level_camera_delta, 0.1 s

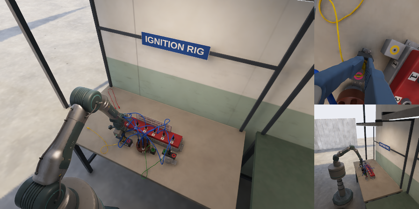R -244 1123 743, 3 100 6, 35 -6 94, 9. Base. Camera 1179, 1 71 70, 100 -2 0

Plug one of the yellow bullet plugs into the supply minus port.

R499514499500500500491 B500500500
